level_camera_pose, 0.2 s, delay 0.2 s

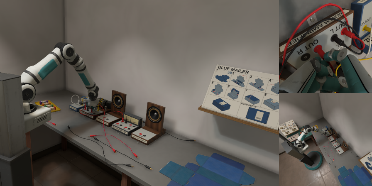R -348 706 1692, -15 81 56, 39 -47 79, 22, tips 0 24 109, 8 -3 143, -16 -18 82, -6 7 143, -16 -5 147. Base. Camera 787, 3 30 95, 100 -9 0
R413677673485581556539453579022t500500500i500500500m500500500r500500500l500500500 B500500500

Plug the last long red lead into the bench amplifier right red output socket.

R413681672485582556539453579020t500505491i489504493m503502511r508491493
